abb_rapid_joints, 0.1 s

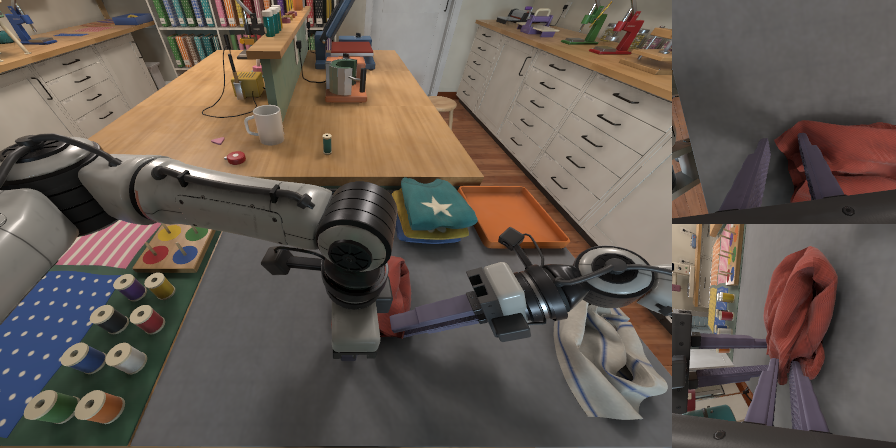R joints 100 77 -126 129 -42 33 10, 311 -104 862, -1 85 -53, 1 -53 -85, 15. L joints 88 10 -90 115 88 -90 15, 299 -19 842, 0 0 -100, 100 1 0, 38. Torso joints 287. Base. Head 0 46. Camera 151 0 1257, 70 0 -72, 0 -100 0
T_ROB_R: MoveAbsJ [100.1,76.6,-126.0,129.4,-41.6,33.3,9.5], vmax, fine, tool0;
T_ROB_R: g_MoveTo 15.0;
T_ROB_L: MoveAbsJ [87.9,10.0,-90.1,115.1,88.2,-90.4,15.5], vmax, fine, tool0;
T_ROB_L: g_MoveTo 37.6;
Set_torso [286.6];
Set_base [0.0,0.0,0.0];
Set_head [-0.1,45.7];

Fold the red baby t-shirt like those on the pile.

T_ROB_R: g_MoveTo 7.0;
Set_base [0.1,0.0,0.0];
Set_head [-0.1,45.8];
